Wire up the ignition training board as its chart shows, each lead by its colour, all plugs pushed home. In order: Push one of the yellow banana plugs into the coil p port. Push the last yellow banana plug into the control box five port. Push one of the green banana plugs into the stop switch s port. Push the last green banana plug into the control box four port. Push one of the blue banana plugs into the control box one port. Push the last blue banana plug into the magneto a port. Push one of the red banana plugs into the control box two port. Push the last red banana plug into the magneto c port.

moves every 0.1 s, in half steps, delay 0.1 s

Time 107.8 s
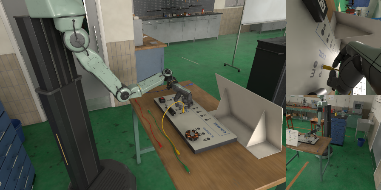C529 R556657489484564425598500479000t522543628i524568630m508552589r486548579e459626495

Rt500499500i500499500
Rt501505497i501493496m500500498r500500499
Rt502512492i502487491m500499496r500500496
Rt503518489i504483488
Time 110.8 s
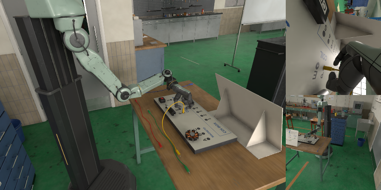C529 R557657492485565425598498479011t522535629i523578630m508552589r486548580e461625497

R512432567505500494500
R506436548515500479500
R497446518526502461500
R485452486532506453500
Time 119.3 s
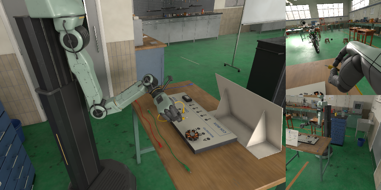C529 R539626428566571474490475404000t522548628i524572630m508554576r486552567e427639471

R530442579468460505500
R532452587467460510500
R536466594466462512500
R537476597467464514500
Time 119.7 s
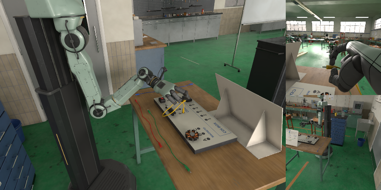C529 R546614446568569477520452415000t519550628i536568629m508554576r486552567e427639473

R538486599465466517500t508517489i492487493
R539494603464468519500
R539500603464468521500
R539506603464470521500t510516489i493486491
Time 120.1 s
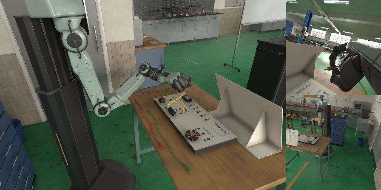C529 R554611469564572474547436439000t517551628i534568629m508554576r486552567e433638477

R539516603463474523500
R538524601462476526500t511517489i494485491
R536532594463478530500
R534540586463482532500t512517488
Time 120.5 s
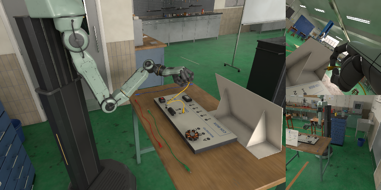C529 R562615490556574463568434469000t517551628i530569630m508554576r486552567e442635485

R531548578463484532500
R527554569463484532500t511519487i500484490
R521558558464486534500
R521562550464490534500
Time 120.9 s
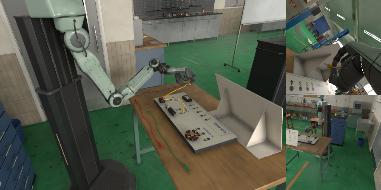C529 R568626506542573447585447496000t522549629i529571631m508554576r486552567e450631493

R519564542465492535500i498482488
R518564539467492535500
R517562530467492535500
R516560520467494537500
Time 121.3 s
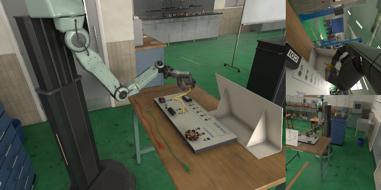C529 R571640514527565429596473512000t523549629i529571631m508554576r486552567e458625501

R515558502470496534500
R514558485477496528500
R510552472488498516500
R506538469
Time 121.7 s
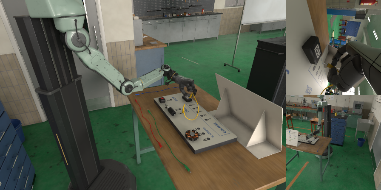C529 R574653513515553416598500518000t523549629i529571631m508554576r486552567e465620505

R502520479
Rt508518488i499484490m500500499
Rt506514492i498488493
Rt503509495i497492495m500500498r500500499
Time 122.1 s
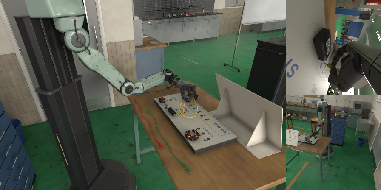C529 R575657510515553416598500518000t524548629i528571631m508554576r486552567e465621503

R500500500t503509495m500500499
Ri500493496r500499500
Rm500500501r500500501
R499500498
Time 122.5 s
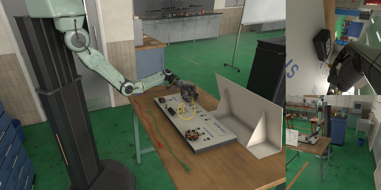C529 R575657510515553417598500518000t524548629i524572631m508554574r486552566e464621503

R499502490
R497504484
R497504482
R497506484
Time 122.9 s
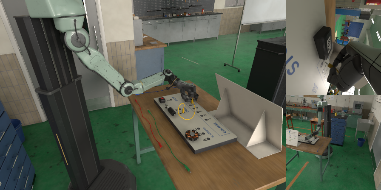C529 R574658507515553417598500518000t525548629i524572631m508554575r486552567e463622501

R500508492
R500510500
R499510502
R497508505t501510494i502492496
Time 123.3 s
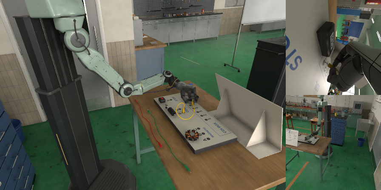C529 R574659506515553416598500518000t525548629i524572631m508554575r486552567e463622501

R495506510t501512493i502490495
R494504516t501514492i502487494
R493502519t502515491i503485492
R491500519t502516490i503484491
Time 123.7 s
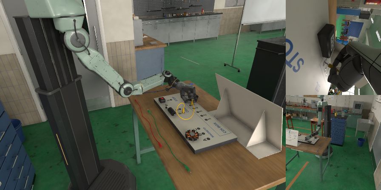C529 R573659508515553417598500518000t524549629i524572631m508554575r486552567e463622502

R491498517t503518488i504482489
R493498512
R499500504t502515491i503485492
R502502499t501511493i502489494m500500499r500500499
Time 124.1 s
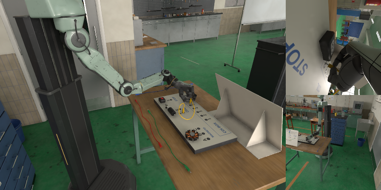C529 R572659511515553417598500518000t524549629i524572631m508554575r486552567e463622503

Rt501508495i502491496
R499500498
Rm500500501
hold
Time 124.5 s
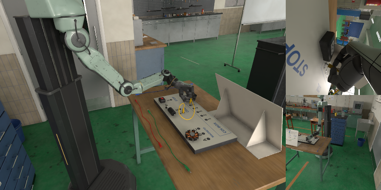C529 R572659511515553417598500518000t524548629i524572631m508554575r486552566e463622503

hold
R500492500
R501486502
R501490502
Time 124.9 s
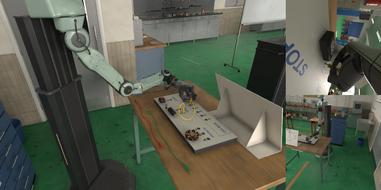C529 R572658511515553417598500518000t524548629i525572631m508554576r486552566e463622503

R500496500
hold
hold
R500500494
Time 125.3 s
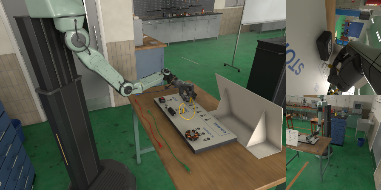C529 R572657511515553417598500518000t524548629i525572631m508554576r486552566e463622503

R500500485
R499502484
R500502485
R500504492
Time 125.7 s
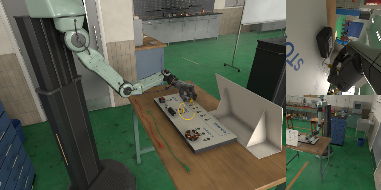C529 R572657508515553417598500518000t524548629i525572631m508554576r486552566e462623501

R501508498
R501508502t500509495r500500501
R499506504
R498504509
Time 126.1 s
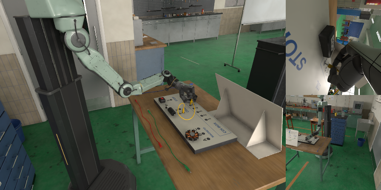C529 R572659508515553416598500518000t523548629i524572631m508554576r486552567e462623502

R500502513i501490495
R498502515t501511494i502488494
R500500515t501510494i502489494
R500502506t501508495i502491495
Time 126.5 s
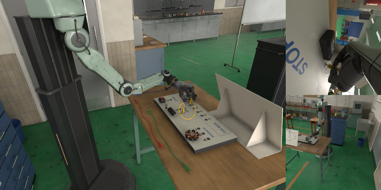C529 R572659511515553416598500518000t523548629i524572631m508554576r486552567e463622503

hold
R499504498t501509495i501490495
Rt501511494i502489494
Rt502513492i503487493
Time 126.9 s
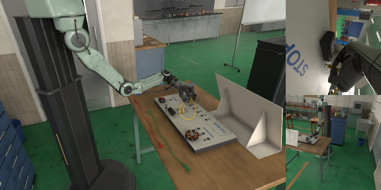C529 R572659511515553417598500518000t523548629i524572631m508554576r486552567e463622503

Rt502515491i503485492
R499500498t502517489i503483490
R500494500t503518489i503482489
R500486500t502516490i503483490
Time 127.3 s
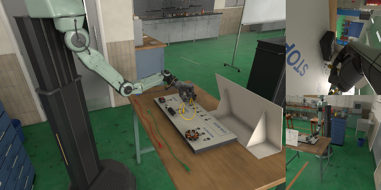C529 R572659511515553417598500518000t522549628i524572631m508554576r486552567e463622503

R500486500t502512493i503487493m500500499r500500499
Rt501508496i502491496
hold
hold
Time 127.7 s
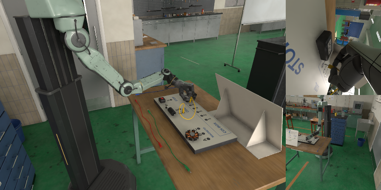C529 R572657511515553417598500518000t522548629i525572631m508554575r486552566e463622503

Ri501491495m500500501r500500501
hold
R499500498
R503502489
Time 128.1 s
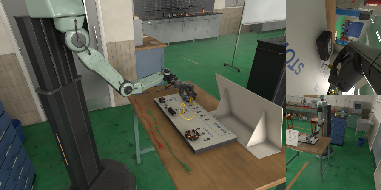C529 R572657511515553417598500518000t522548629i524572631m508554576r486552567e463622503

R508504479
R506508484
R501510496
R500508500
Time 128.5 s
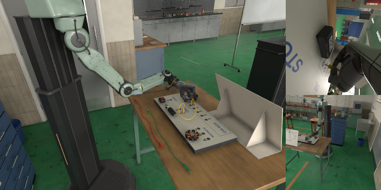C529 R573659508515553417598500518000t522548629i524572631m508554576r486552567e463622502

R499506502
R498504507
R497502509
R495500512t501510494i502489494
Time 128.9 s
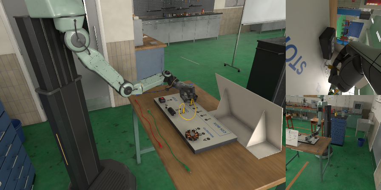C529 R573659509515553416598500518000t522548629i524572631m508554576r486552567e463622502

R495500512t502512493i503487493
R498502507t502514492i503486492
R501504502t502516491i503484491
Rt503517489i503482489
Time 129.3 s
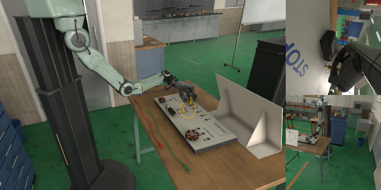C529 R573660510515553416598500518000t522548629i524572631m508554576r486552567e463622503

Rt504518489
hold
hold
R498502499
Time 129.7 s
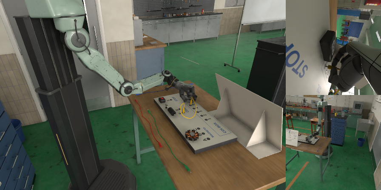C529 R573660510515553417598500518000t522549629i527572631m508554576r486552567e463622503

hold
hold
hold
hold
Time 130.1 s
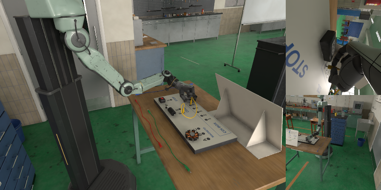C529 R573660510515553417598500518000t522549629i527572631m508554576r486552567e463622503

R496506499
R496512499
R496518499
R496516499
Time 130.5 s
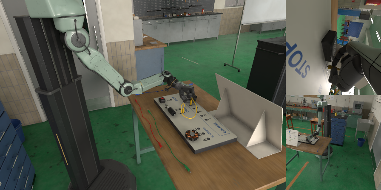C529 R573661510515553417598499518000t521549629i527572631m508554576r486552567e463622503

R498514499
hold
hold
hold
hold
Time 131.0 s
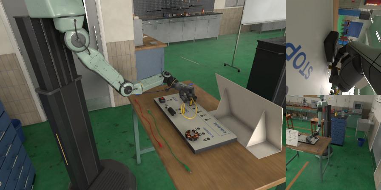C529 R573662510515553417598499518000t521549628i527572631m508554576r486552567e463622503

Rt506517489i500481488
Rt505512493i500486492
R498504499t501504498i499496498
R498498499501500502500t499500500i498500500
R499488496507500502500t500499500i500501500
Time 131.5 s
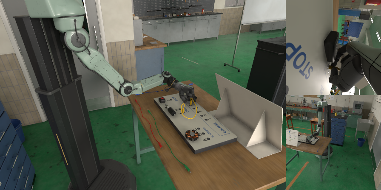C529 R573662511515553417598500518000t521549628i527573631m508554576r486552567e463622503

R503480495516500504500i500501500
R505478494518500503500t500498500i500501500
R503482495516500504500t499497500i500503500
R503490497
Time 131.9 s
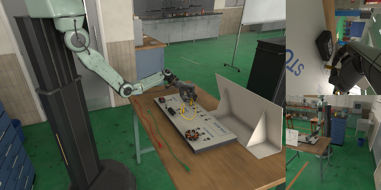C529 R573658510514562423598500518000t521547629i527574632m508554576r486552567e463623500

R502496499t500497500i500501500m500499502r500499502
Rt501496500i498499500m500499506r500498506
R500500500502500499500t502502500i497497499m500498514r500496512
R500500500t501504500i497494499
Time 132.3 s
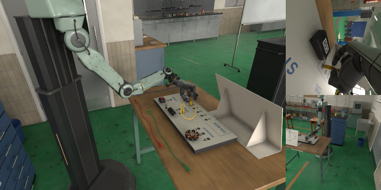C529 R573658510514564424598500518002t521543629i526575631m508553580r486550571e463623500

Rt501504500i499494499
Rt500503500i500495500
Rt500503500i500499500
Rt501503498i501496498m500500499
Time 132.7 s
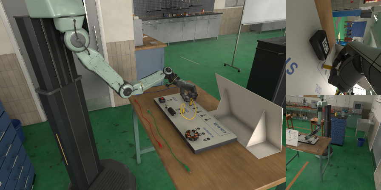C529 R573658510514565425598500518000t522547629i524570631m508552590r486548580e463623500

Rt502510494i502488494m500500497r500501497
Rt503517489i504482489m500499496r500500496
Rt503518489i504481489m500500496
Rm500500496r500500497
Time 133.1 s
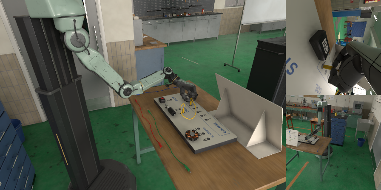C529 R573658510514565425598500518000t522547629i524570631m508552586r486548576e463623500

R498502501m500500496r500500497
R498508499m500500496r500500497
R498514499i504481488m500500496r500501497
R496520499m500500496r500501497
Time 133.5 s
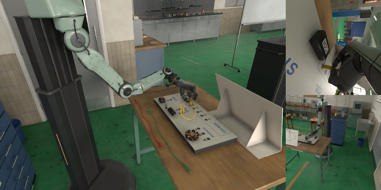C529 R573658510514565425598499518000t521548629i524570631m508552581r486548573e463623500

R498524499
R498526499t504518489m500501497r500501497
R498524499
hold
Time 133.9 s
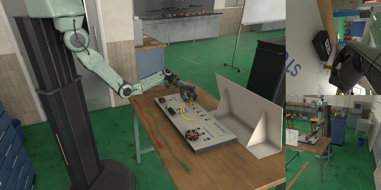C529 R573659510515565425598498518000t520548628i524570631m508553577r486550569e463623500

R497522497m500501498r500502498
hold
hold
R499512498499500502500
R499502498500500500500
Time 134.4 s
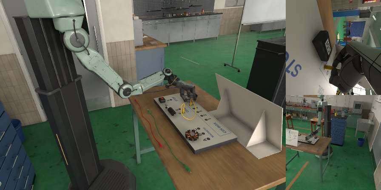C529 R573659510515565425598498518000t520548628i524570631m508554575r486552567e462623500

R500500500t504511493i503487492m500500503r500499503
Rt503498498i501498497m500499507r500497508
Rt502489502i499506499m500497510r500498507
R500502500t501487502i498508499m499499510r500497509
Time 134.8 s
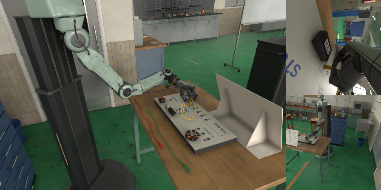C529 R573659510515565426598498518000t522546628i525570630m508553580r486550572e462623500

Rt500488501i498509500m499500508r500499506
Rt500495499i499504500
Rt500499499i500501500
R499496502t500501500i500499501
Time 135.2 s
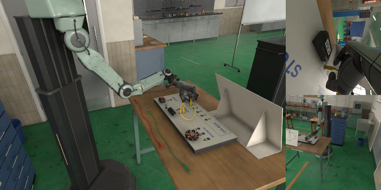C529 R573660510515565425598498518012t522534629i523579630m508552589r486548579e462623500

R495480520i500499500
R492462542i500499500
R489442562501500498500
R486430565507502494500
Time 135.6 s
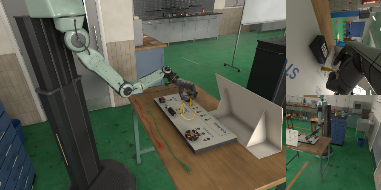C529 R572653516515565426598498518011t522535629i523578630m508552590r486548579e463621504

R492428536520506482500
R499434496532510468500
R507442454539514461500
R513446425539520463500
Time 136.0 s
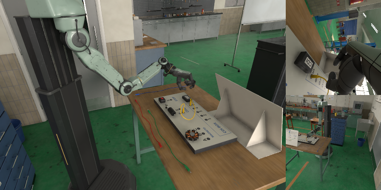C529 R571638522524574437597477511011t522535629i523578630m508552590r486548579e459624502

R513456409539524463500
R505466398537526464500
R497474390538528466500
R489478384538528466500
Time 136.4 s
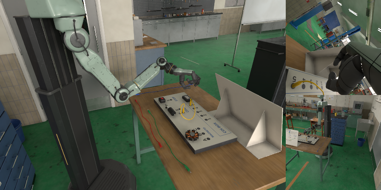C529 R574629502536582456586453483011t522535629i523578630m508552590r486548579e454630490

R481486378536530466500
R476490378535534469500
R475494378535536471500
R473498379534536473500
